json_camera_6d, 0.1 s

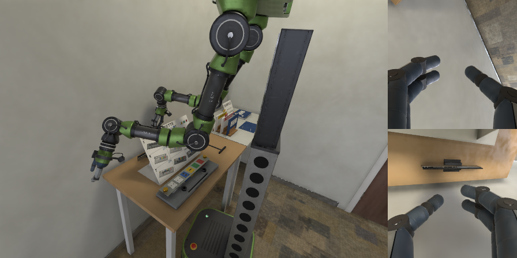R -260 -16 1255, -32 94 12, -34 1 -94, 24, tips 0 -21 146, 12 20 146, -12 20 147. L -433 196 789, -55 73 42, 27 62 -73, 34, tips 0 26 146, 12 -25 147, -12 -25 146. Base. Camera 1568, 6 -89 -46
{"right": {"position": [-0.260, -0.016, 1.255], "rotation": [0.886, 0.342, -0.314, -0.338, 0.010, -0.941], "gripper": 0.024, "thumb": [0.000, -0.021, 0.146], "index": [0.012, 0.020, 0.146], "middle": [-0.012, 0.020, 0.147]}, "left": {"position": [-0.433, 0.196, 0.789], "rotation": [0.792, 0.292, 0.536, 0.268, 0.624, -0.735], "gripper": 0.034, "thumb": [0.000, 0.026, 0.146], "index": [0.012, -0.025, 0.147], "middle": [-0.012, -0.025, 0.146]}, "base": [0.000, 0.000, 0.000]}

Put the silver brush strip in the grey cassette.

{"right": {"position": [-0.262, 0.005, 1.251], "rotation": [0.980, 0.200, 0.017, -0.013, 0.146, -0.989], "gripper": 0.024, "thumb": [0.000, -0.021, 0.146], "index": [0.012, 0.020, 0.146], "middle": [-0.012, 0.020, 0.147]}, "left": {"position": [-0.433, 0.196, 0.789], "rotation": [0.793, 0.292, 0.535, 0.267, 0.624, -0.735], "gripper": 0.034, "thumb": [0.000, 0.027, 0.145], "index": [0.012, -0.024, 0.147], "middle": [-0.012, -0.024, 0.146]}, "base": [0.000, 0.000, 0.000]}
